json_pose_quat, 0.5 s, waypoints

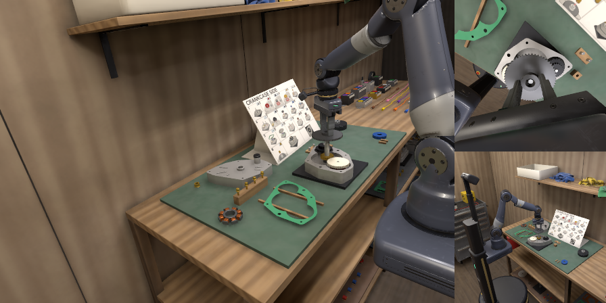R 445 -187 177, 0 0 -100, 81 -59 0, 37. Base. Camera -8 766 581, 66 -64 -40, -73 -67 -13
{"arm": {"position": [0.445, -0.187, 0.177], "rotation": [0.001, -0.890, -0.455, -0.001], "gripper": 0.037}, "base": [0.000, 0.000, 0.000]}

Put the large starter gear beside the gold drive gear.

{"arm": {"position": [0.445, -0.187, 0.149], "rotation": [0.000, -0.890, -0.455, -0.001], "gripper": 0.031}}
